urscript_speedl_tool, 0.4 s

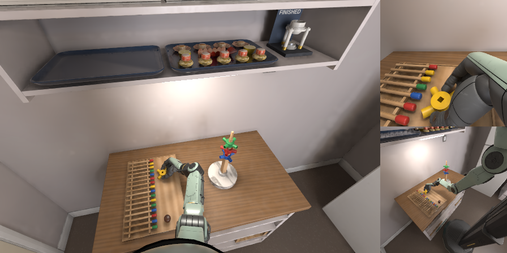R -165 914 562, -68 72 -14, -20 0 98, 27, tips 19 24 149, 19 87 150, 8 53 89, -13 48 80. Base. Head -11 43. Camera 948, 0 68 73, 100 0 0

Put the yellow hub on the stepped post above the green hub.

speedl(in_tool([-0.002, 0.001, 0.002, 0.00, 0.00, 0.00]), a=5)
rq_move(238)
set_thumb([0.001, 0.016, -0.003])
set_index([0.002, -0.021, -0.001])
set_middle([0.000, 0.000, -0.003])
set_ring([0.000, 0.000, 0.000])
set_base([0.000, 0.000, 0.000])
set_head([0.00, 0.00])
